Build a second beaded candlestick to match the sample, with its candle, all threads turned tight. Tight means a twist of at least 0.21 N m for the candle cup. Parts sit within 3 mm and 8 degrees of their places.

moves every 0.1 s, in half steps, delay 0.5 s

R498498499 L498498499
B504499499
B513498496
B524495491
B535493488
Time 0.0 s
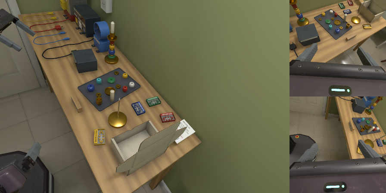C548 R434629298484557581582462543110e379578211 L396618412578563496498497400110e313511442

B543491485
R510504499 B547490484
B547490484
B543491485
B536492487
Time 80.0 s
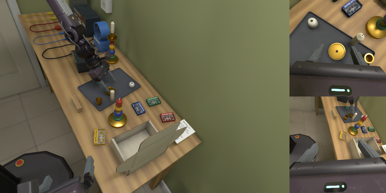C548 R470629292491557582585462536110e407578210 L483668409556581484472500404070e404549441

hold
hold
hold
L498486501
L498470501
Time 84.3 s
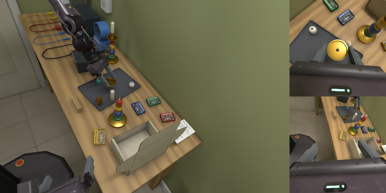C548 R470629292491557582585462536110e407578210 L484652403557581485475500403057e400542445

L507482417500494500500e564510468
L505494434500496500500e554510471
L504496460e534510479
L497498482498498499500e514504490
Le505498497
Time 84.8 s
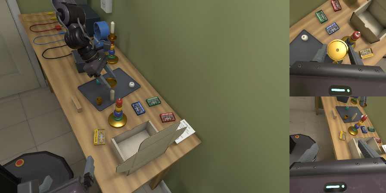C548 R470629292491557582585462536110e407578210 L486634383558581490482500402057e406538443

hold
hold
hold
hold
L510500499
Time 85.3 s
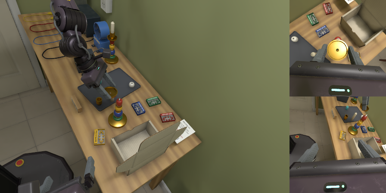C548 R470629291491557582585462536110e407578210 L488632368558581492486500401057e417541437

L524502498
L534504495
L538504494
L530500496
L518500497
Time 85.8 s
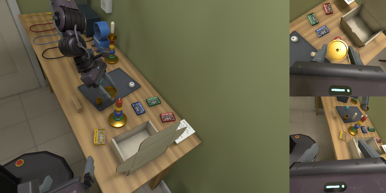C548 R470629292491557582585462536110e407578210 L488632368559581492486500401057e417540437

L506504500
L498510501
L496514501
L499514502
L498516501
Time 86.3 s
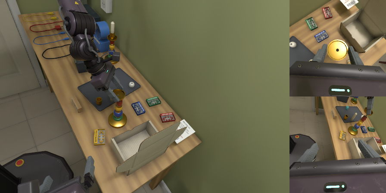C548 R470629292491557582585462536110e407578210 L497633366558581492486500401057e422541433

L498516501
L496512501
L496506501
L498502501
hold
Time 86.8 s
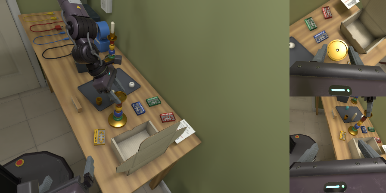C548 R470629292491557582585462536110e407578210 L498636366559581492486500401057e423543432

hold
L498500501500500500510
L498500501500500500509
hold
hold
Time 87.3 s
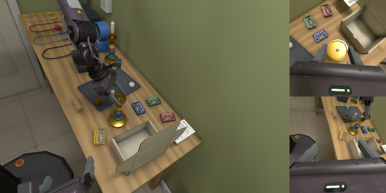C548 R470629292491557582585462536110e407578210 L498639366559581492486500401057e423545432

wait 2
L494496502
L485490504
L471484506
L451478511501496504500
L439478519502488508500
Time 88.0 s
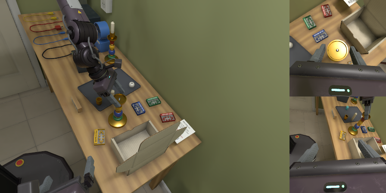C548 R470629292491557582585462536110e407578210 L498639366559581492486500401066e424545431

L444494523502480514500
L459514526501476518500
L474526526499472521500
L480530526499472521500
L482532526497472519500
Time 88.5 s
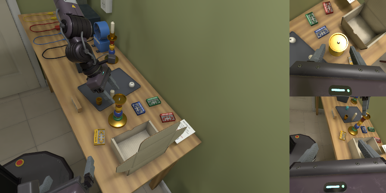C548 R470629292491557582585462536110e407578210 L490636368557582494489500401066e420543435

L482530524497472519500
L479530522497472519500
L481530522495472520500
L481532522493472521500
L481530522493472519500
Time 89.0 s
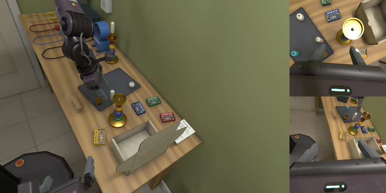C548 R470629292491557582585462536110e408578210 L482641375542591506513500401066e420545434

L482530519492474517500e506508492
L483528521490474517500
L483528521490472517500
L482528519488472516500
L484526517489476513500
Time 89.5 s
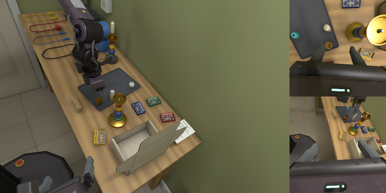C548 R470629292491557582585462536110e407578210 L477650381522597510539500408066e422550431

L488520516490480511500
L490512509496488507500
hold
hold
hold
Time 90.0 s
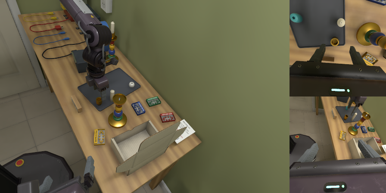C548 R470629292491557582585462536110e407578210 L473658386504600503562500421066e422553429

L498516501499500498476
L498536501
L496552501
L498556499
L498546501
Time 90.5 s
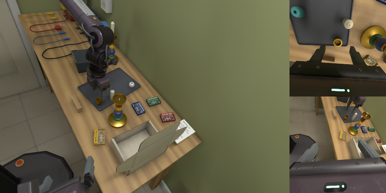C548 R470629292491557582585462536110e407578210 L472660388500600501567501426066e422555429

L500528500
L498512501
L498502501
hold
hold
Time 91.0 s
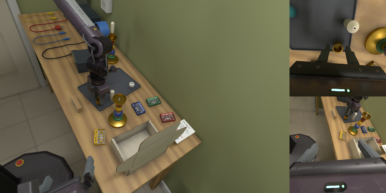C548 R470629292491557582585462536110e407578210 L471672388500600500567500426042e422559426

hold
R498498501500500500493 L498498501500500500481
hold
hold
hold
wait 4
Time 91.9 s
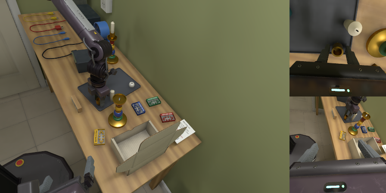C548 R470629292491557582585462536110e407578210 L472675388500600500567500426042e423561424

R497500503 L498496501
R498502515500506500500e500500500 L498484501
R500504531499514502500e491506506 L498466501500498500500
R501508551499522504500 L503442497500482500500
R503510572499530504500 L509424494498462501500
R504514578500534506500e460552558 L517426487500438500500
R508518577500534506500e453564585 L522436484500416500500
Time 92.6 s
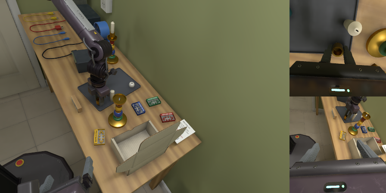C548 R470629292491557582585462536103e407578210 L472674388500600500567500426030e423561424

R512522575500534506500e455558593 L526444481500408500500
R514524575500534508500e462540583 L528446480501406502500e522496484
R514528575501532510500e464534588 L528448480501406502500e533476483
R517532572501532510500e457534615 L527448478500406500500e540452487
R519536571503532510500e452526631 L527446478500406500500e542440487
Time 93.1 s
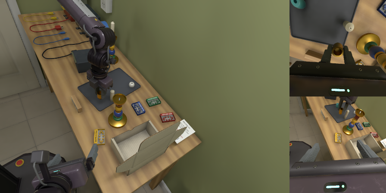C548 R471632307507557582593466516103e400585218 L474659386501600500585500448030e422557428

R522540573503532512500e465512617 L526446481500406500500e539444483
R524544572503532512500e478504610 L526446481500406500500e534450480
R529548569505532511500e491500596 L528450480500406500500e532452479
R531554568506530513500e517502562 L528464480500406500500e530460473
R534558565506530515500e541506537 L529478478500406500500e525482470
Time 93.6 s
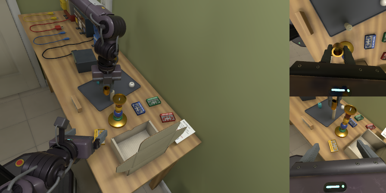C548 R476639328527558577596475486103e388598245 L482645381500600500594500533030e428552424

R537560560508528514500e558510522 L534488472500408500500e529492461
R537556554508526512500e568510515 L540494471500414500500e531496454
R531542537506520507500e556506514 L538494473500436500500
R520526520503514503500e538502510 L527494476499460498500
R506512507 L510496485499480498500
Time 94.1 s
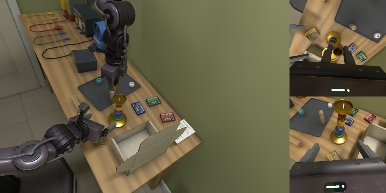C548 R483653348541559569590488457103e384599272 L490632376500600500533500594030e437538419

R500502500500502500500 L501496496
hold
hold
hold
hold
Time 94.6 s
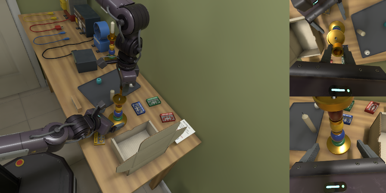C548 R492666362549560563580500439103e397601277 L500630369500600500467500594030e443537410

R499498496 L497498497
R498496494 L497498497
hold
hold
hold
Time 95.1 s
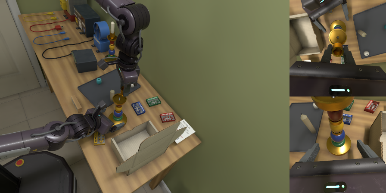C548 R492666362549560563579500439103e397601277 L501630368500600499464501593030e444537409

R503508505e521502503 L488500495
R509516512e533502506 L479502491
R513522519e540500512 L479502491
R516528521e548498516 L484502494
R513530517e546496517 L491506496
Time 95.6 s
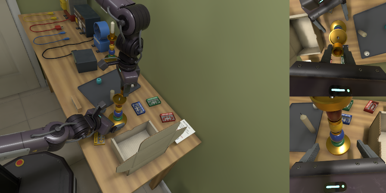C548 R492666361549560563579500439103e397601276 L501630368500600499465501594030e444538409

R508526512e542494511 L495512497
R505520509e536496505 L495514497
R503514503e528498503 L498514499
R500508500 L498514499
L498512499
